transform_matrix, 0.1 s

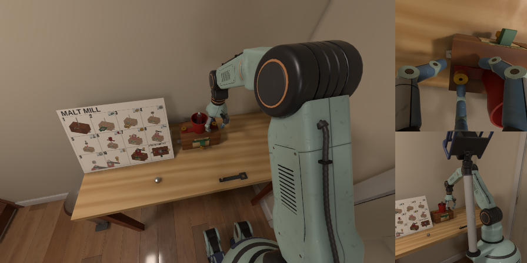R 520 17 909, 0 0 -100, 37 93 0, 60, tips 0 -36 146, 36 22 146, -31 18 147. Base. Camera 51 196 1458, 62 -12 -77, -19 -98 0
matrix: -0.929 0.371 0.004 0.520 0.371 0.929 -0.001 0.017 -0.004 0.001 -1.000 0.909; gripper: 0.060; thumb: 0.000 -0.036 0.146; index: 0.036 0.022 0.146; middle: -0.031 0.018 0.147
base: 0.000 0.000 0.000

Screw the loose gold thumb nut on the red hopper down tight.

matrix: -0.928 0.371 0.003 0.510 0.371 0.928 -0.002 0.015 -0.004 -0.001 -1.000 0.909; gripper: 0.062; thumb: 0.000 -0.038 0.146; index: 0.034 0.020 0.146; middle: -0.033 0.019 0.146
